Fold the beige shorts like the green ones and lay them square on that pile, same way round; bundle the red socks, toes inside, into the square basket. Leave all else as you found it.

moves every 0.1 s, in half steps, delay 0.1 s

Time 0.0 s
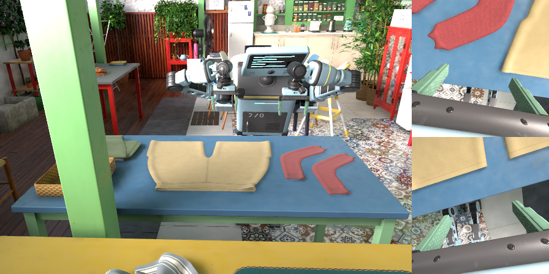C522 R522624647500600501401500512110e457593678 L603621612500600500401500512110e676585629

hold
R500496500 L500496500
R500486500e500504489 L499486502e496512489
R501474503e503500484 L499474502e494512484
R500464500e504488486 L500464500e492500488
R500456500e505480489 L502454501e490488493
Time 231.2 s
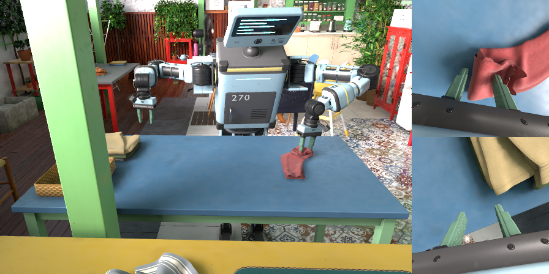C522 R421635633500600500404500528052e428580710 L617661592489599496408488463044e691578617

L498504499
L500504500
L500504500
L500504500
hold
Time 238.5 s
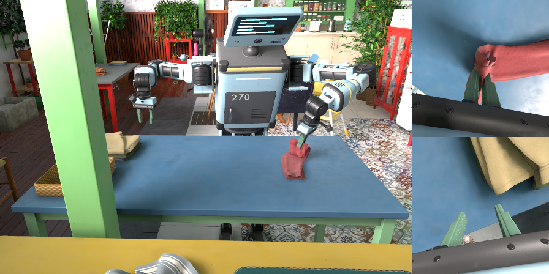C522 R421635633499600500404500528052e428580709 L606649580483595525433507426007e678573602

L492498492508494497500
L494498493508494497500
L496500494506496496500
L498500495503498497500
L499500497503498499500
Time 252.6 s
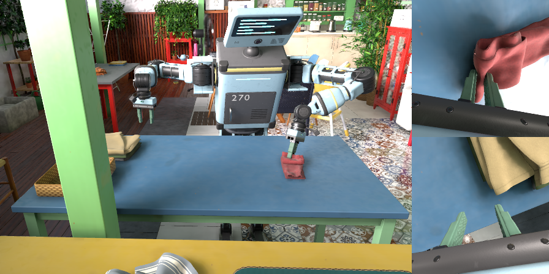C522 R421635633500600500404500528052e428580710 L595662576475593472439462430013e678578601

L497504497490498509493
L498504495492500509494
hold
L501504498497500501500
hold
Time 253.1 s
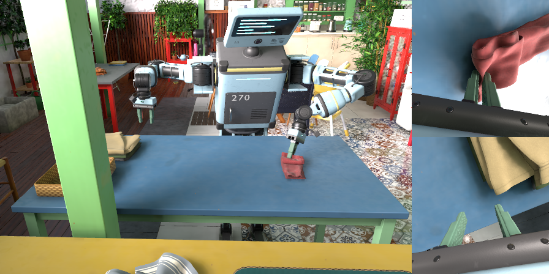C522 R421635633500600500404500528052e428580710 L594662575469588465442453433008e681582604

hold
hold
hold
L501502498503500499500
L501502498503498499500
L501500498503498499500
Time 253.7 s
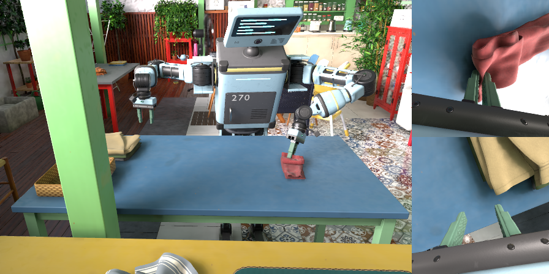C522 R421635633500600500404500528052e428580710 L594662575469589465443454433008e681582604

L500498500504498500500
L501498498505498498500
L501496498505498498500
L499494497507496499500
L499494497507496499500
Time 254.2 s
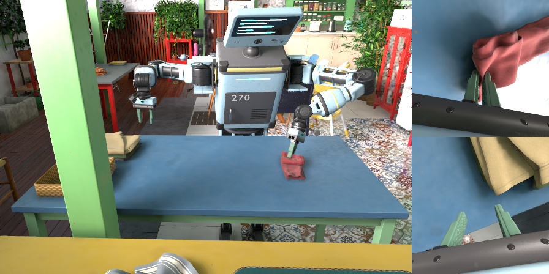C522 R421635633500600500404500528052e428580710 L594661575471590468443457430008e680580603

L501494498508496497500
L502492496510496498500
L500492496510494498500
L500492496510494498500
L501492494510494498500
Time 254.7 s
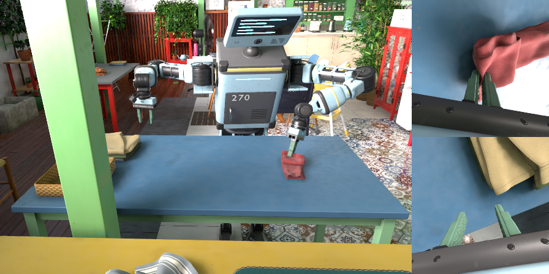C522 R421635633500600500404500528052e428580709 L594659574474593474446464424007e678577601

L501490494510494498500
L500490496512494497500
L501492494512494497500
L499494493510494498500
L501494494510492498500e489486491
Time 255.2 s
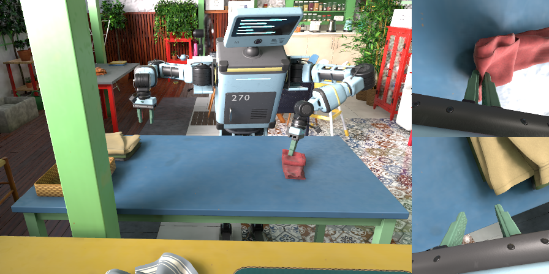C522 R421635633500600500404500528052e428580710 L594656573478596483450473418007e676573599

L500494496510494498500
L500492496510494498500
L499492493510494498500
L501494492511492496500
L501494492511492496500
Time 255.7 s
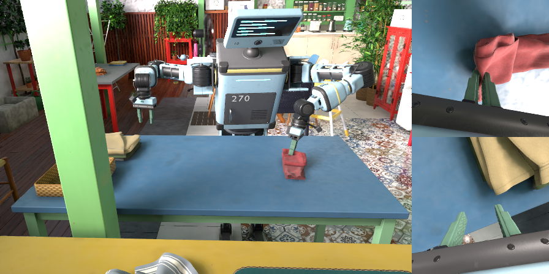C522 R421635633499600500404500528052e428581710 L594654571481598491455484412007e672570597

L499494493510494498500
L499494493512494498500
L499496493512492498500
L501496494510492498500
L501496492511494496500
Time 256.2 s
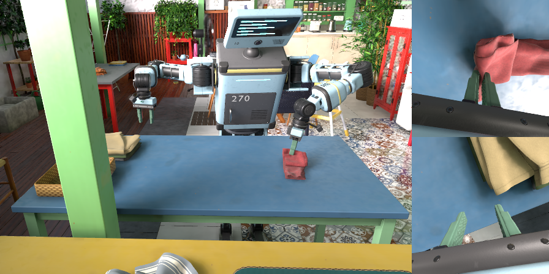C522 R421635633499600500404500528052e428581709 L594653569483599499460492409007e670570595

L500496491511494496500
L499498493510494498500
L501498494510494498500
L501498492511494496500
L500498491511492496500
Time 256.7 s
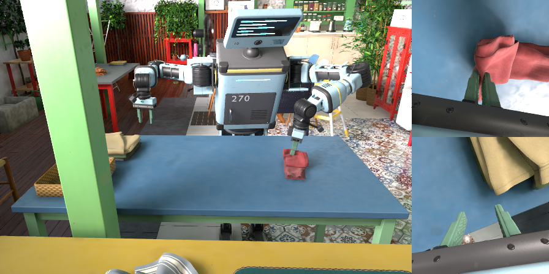C522 R421635633499600500404500528052e428581709 L594652567486599508465503406007e668570593

L499500493511492496500
L501500494511494496500
L501498492511494496500
L500496491510494498500
L499498493510494498500
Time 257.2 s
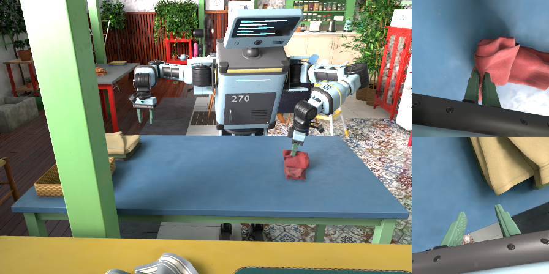C522 R421635633499600500404500528052e428581709 L594651565489598518472514405007e663571590

L499500493509494495500
L500500491509494495500e479498489
L500498491511494496500e483496493
L501500492511494496500
L501502494511492496500
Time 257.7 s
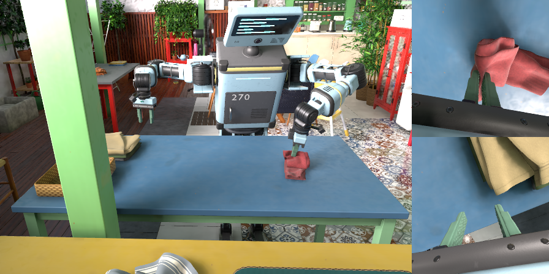C522 R421635633500600500404500528052e428579709 L594651562491596526478524405007e659571588

L501502494511492496500
L499500493511494496500
L501500494511494496500
L501500492509494495500
L499502493509494495500
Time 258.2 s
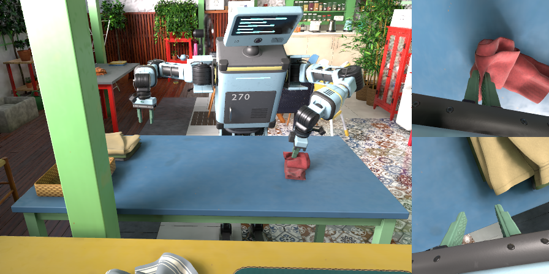C522 R421635633500600500404500528052e428579709 L594651561493594534484532407007e656573586

L499502493511494496500
L501502492511494496500
L501502494511494496500
L501502494511492496500
L499502493509492495500
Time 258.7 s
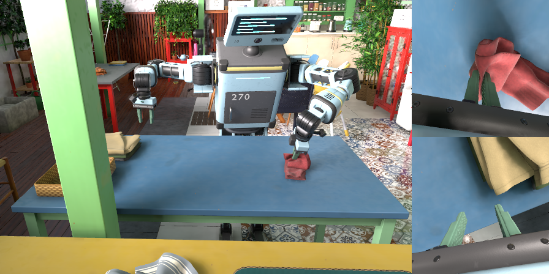C522 R421635633500600500404500528052e428579709 L594652559494590542491542410007e651575584

L499504493509494495500
L501504494511494496500
L501504494511494496500
L501502494511496496500
L501504494511496496500
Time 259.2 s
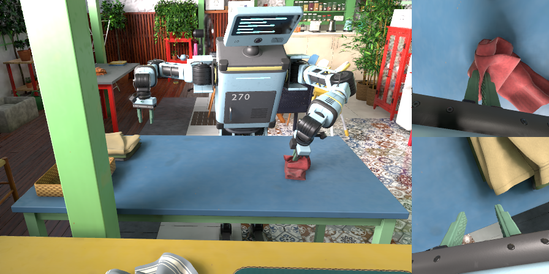C522 R421635633499600500404500528052e428579710 L594652557495586550498550414007e647578582

L498504495511496496500
L500504496510496498500
L500504496508496497500
L500502496508496497500
L499502497508496497500
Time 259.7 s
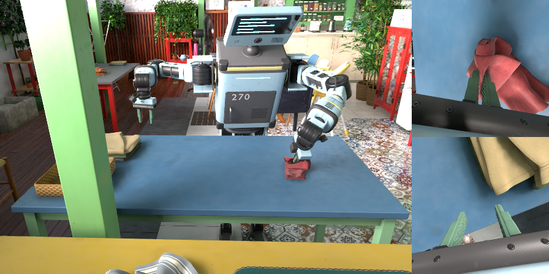C522 R421635633499600500404500528052e428579709 L593653555495582558503558418007e641581580

L502502496
L502502496503498497500
L501502498503498497500
L500502500503498499500
L500502500503498499500
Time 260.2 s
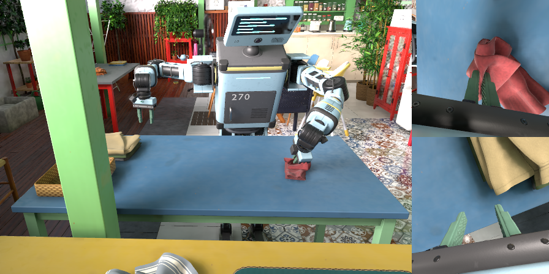C522 R421635633500600500404500528052e428579710 L593654554495579561506561421007e638583580

hold
hold
hold
L501502494504502502500
L498502488506502501500
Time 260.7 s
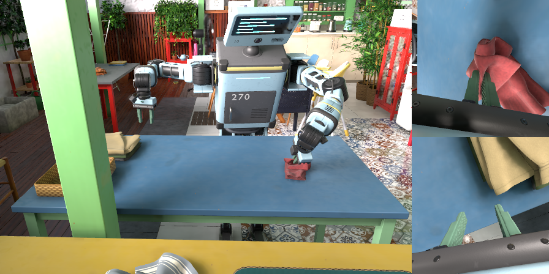C522 R421635633500600500404500528052e428579709 L594654554495578562506562422007e637584580

L497504488506504501500
L498502488506504501500
L501502494
hold
hold
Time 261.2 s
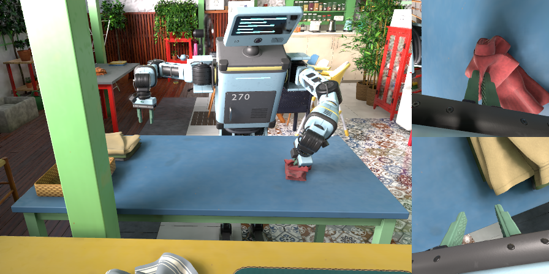C522 R421635633500600500404500528052e428579710 L593654552496575566504566425007e631587579

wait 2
L499498487500500500521
L499498471500502500500
L497494466496502498500
L496490468492502499500
L499486473487500499500
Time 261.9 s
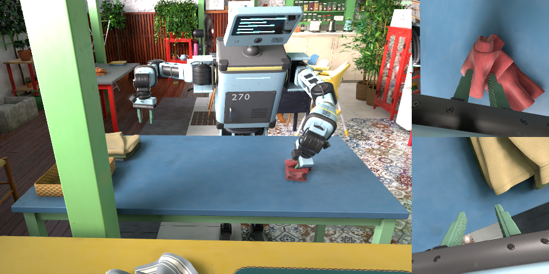C522 R421635633500600500404500528052e428579710 L593654547497576565503565424028e625589578

L500484480487500499500
L501482487487500499500
L500482491487500499500
L500488496491500500500
hold
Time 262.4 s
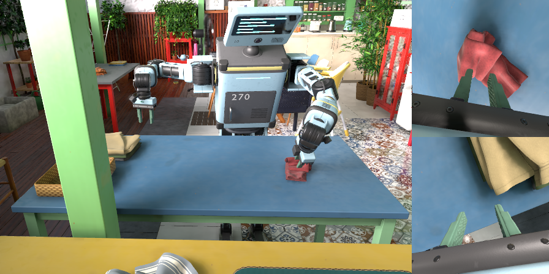C522 R421635633500600500404500528052e428579710 L593649542498584555504555416028e628583578

hold
hold
hold
hold
hold
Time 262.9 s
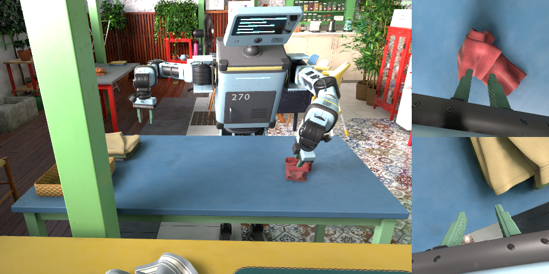C522 R421635633500600500404500528052e428579709 L593649542498584554503554416028e628583578

hold
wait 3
L499496502498500499527
L500490504494502499500
L501478507487502501500
L500468511482502501500
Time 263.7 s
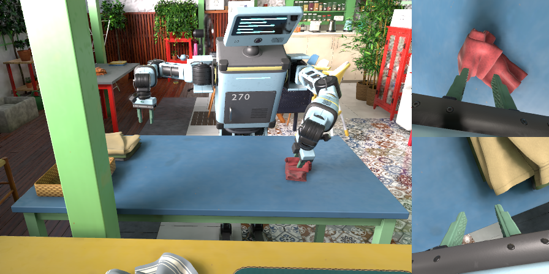C522 R421635633500600500404500528052e428579710 L593648542499585553503553415049e630581578

L500466515480504500500e548446510
L502472516478504499500e543446512
L501482518478504499500
L502490516478504501500
L504500517478502501500
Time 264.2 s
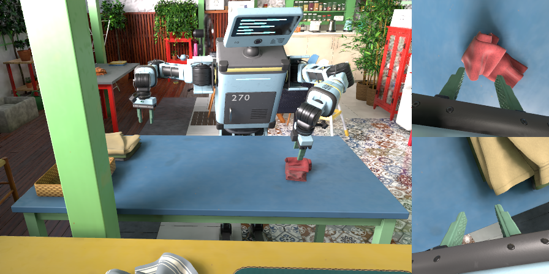C522 R421635633500600500404500528052e428580710 L593641546500594535500535406055e643568581

L502498516478502501500
L501498518478504501500
L501500518478504501500
L502500516478504501500
L504498517478504501500
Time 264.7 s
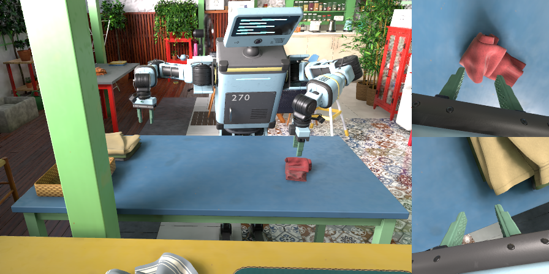C522 R421635633500600500404500528052e428580710 L594641551500599515497515401055e652561586

L503498519478502501500
L503500519478502501500
L502500516480504502500e517478516
L503498514482504501500
L502498512487502501500
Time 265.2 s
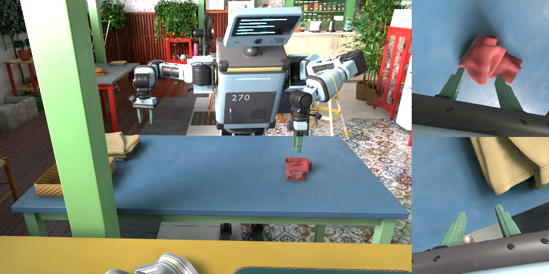C522 R421635633500600500404500528052e428580710 L594641556499600494494494400055e659556591

L501500507491500500500
L501500503
hold
hold
L503500503498502499497
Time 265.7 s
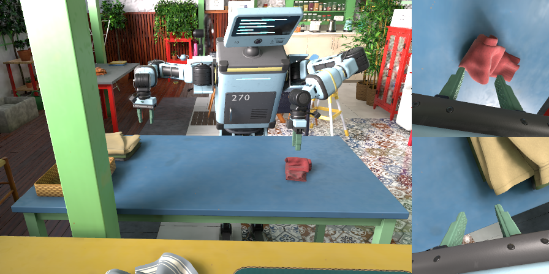C522 R421635633500600500404500528052e428580710 L595640558499599486494486401055e660554592

L505502509496506500500
L510506513493510501500
L511510514490514502500
L510514513490516502500
L508520512490516502500
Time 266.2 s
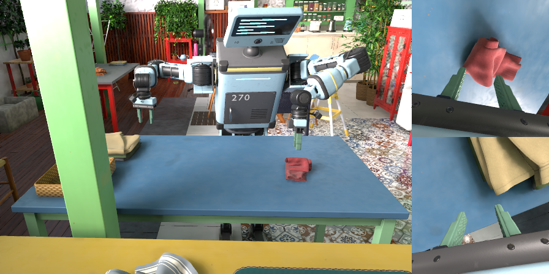C522 R421635633500600500404500528052e428580710 L597642560497598480485480403052e663555594

L508524508490514502500
L507528505490514502500e522528505
L503530503490514502500e524542504
L500532500490514502500e517540501
L499540497492514503500e508532497
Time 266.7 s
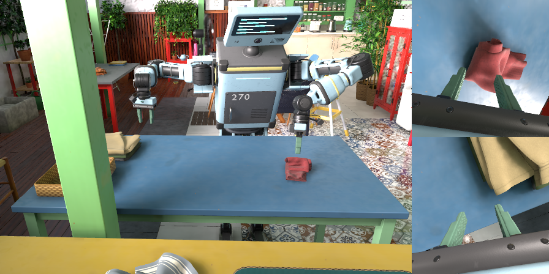C522 R421636633500600500404500528052e428580709 L598651562491595472471470409052e670563596

L498542495492512503500e505538498
L499540497496508500500e510542498
L500528496497506501500e506536501
L499516497
L499502497
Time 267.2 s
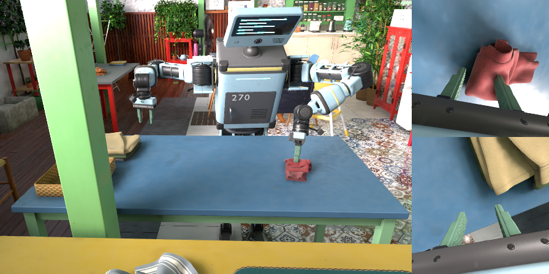C522 R421635633500600500404500528052e428580710 L598659561487594469465466413052e671571596

hold
hold
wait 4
L500502500
hold
L500502500
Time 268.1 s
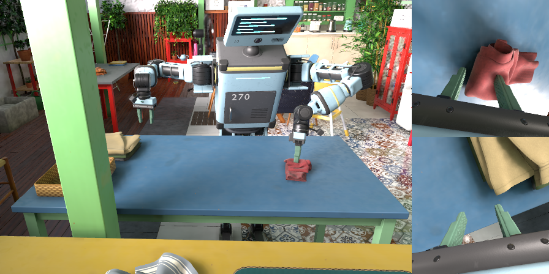C522 R421635633500600500404500528052e428579709 L598659561487594469465466413052e671572596

L500502500
L498504499
hold
L501502498
hold
L500502500
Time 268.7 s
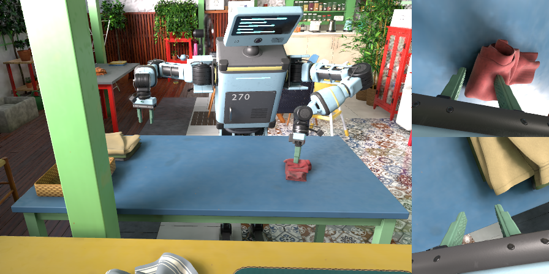C522 R421635633500600500404500528052e428579710 L598660561487594469465466413052e671572595

hold
L499502497
L499504497
hold
hold
hold
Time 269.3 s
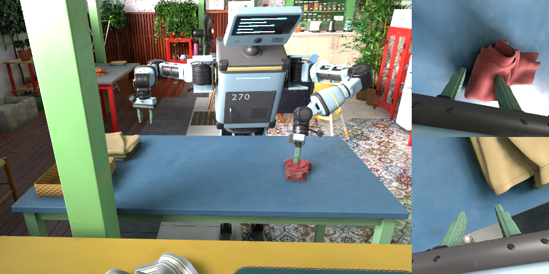C522 R421635633500600500404500528052e428579710 L598660560487594469465466413052e671573595

L500502500
L500504500
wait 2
L500500500500500500488
L499502497497500501500
L500502496495500502500
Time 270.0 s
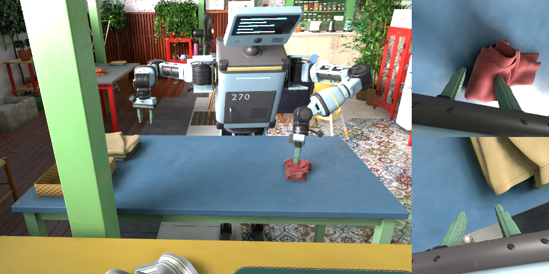C522 R421635633500600500404500528052e428579710 L598661560487594469465466413050e671573595

L499504497492500503500
L497504497492500503500
L499502497495500502500
L499504497
hold
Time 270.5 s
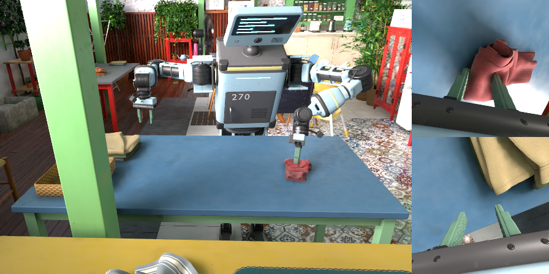C522 R421635633500600500404500528052e428579710 L598661560485592463466460415040e672575596

hold
L497504497497500501490
L498504495495500502490
L499504493489500504490
L498502495489500506497
L498502495489500504500
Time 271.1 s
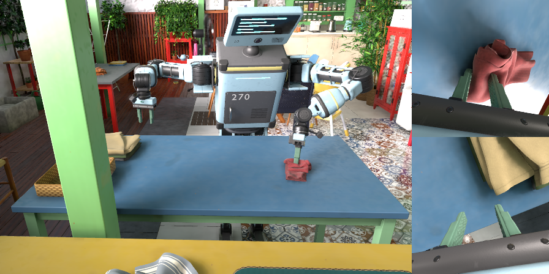C522 R421635633500600500404500528052e428579709 L597661559484590460466456416030e673576597

hold
hold
hold
hold
L499504497499500502490
L498504495497500503490
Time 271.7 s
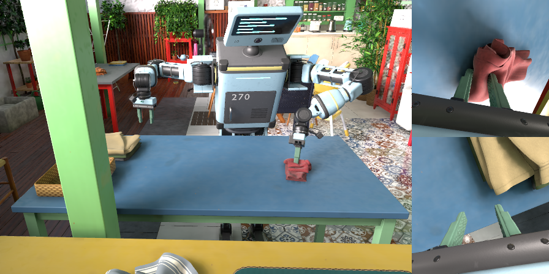C522 R421635633500600500404500528052e428579710 L597661559482588456467452419028e674578598

L499504493495500502490
L500504496493500501490
L501504498493500501492
L501504498497500501493
L501504498500498500493
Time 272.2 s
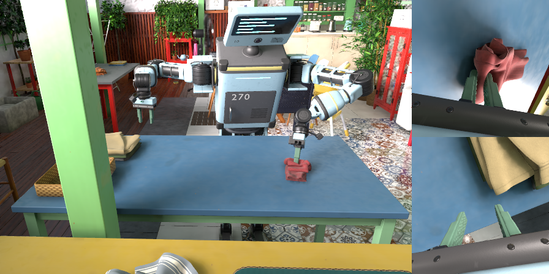C522 R421635633500600500404500528052e428579710 L597661558480585451468447421012e675580599

L501504498500498500494
L500506500500500500494
L500506500500500500494
hold
L501504498
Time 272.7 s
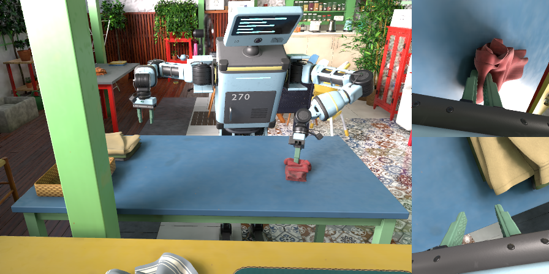C522 R421635633500600500404500528052e428579710 L597661558480584450469446422011e675581599

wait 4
L501504498503500499500
L501502498
L501498498505502498500
L501494498506502496500
L501490498509500495500
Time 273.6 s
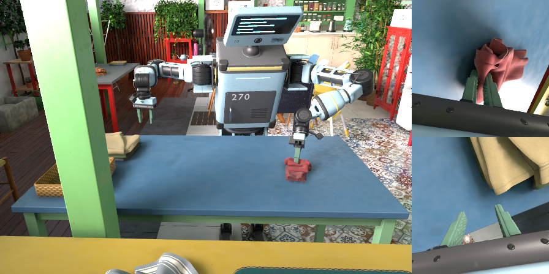C522 R421635633500600500404500528052e428579709 L597661558480585452468448421011e675580599

L499488497511500496500
L499484497511500496500
L499482497511498496500
L499482497511498496500
L499484497511498494500
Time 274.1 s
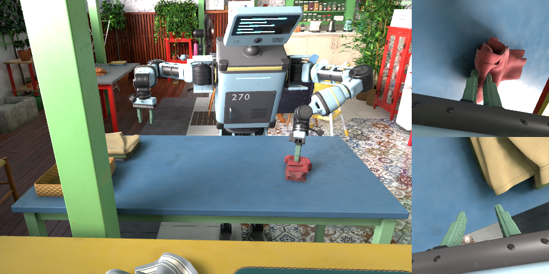C522 R421635633499600500404500528052e428579710 L597656557484591461467458416011e672573596

L499484497513498495500
L500484496512498497500
L500486496511498496500
L500486496511496494500
L499486497513498495500
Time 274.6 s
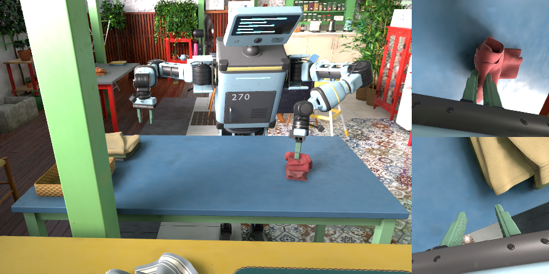C522 R421635633499600500404500528052e428579709 L596653556489595469467467411011e670569595

L499488497512498497500
L500488496511498496500
L498488495511498496500
L498488495513498495500
L500490496513498495500
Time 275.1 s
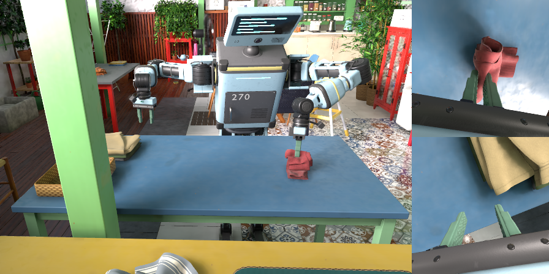C522 R421635633499600500404500528052e428579710 L596649555493598480468479408011e666566593

L500490496512498497500
L498490495511498496500
L501490494511498494500
L499492493513498495500
L498494495512498497500e482494490
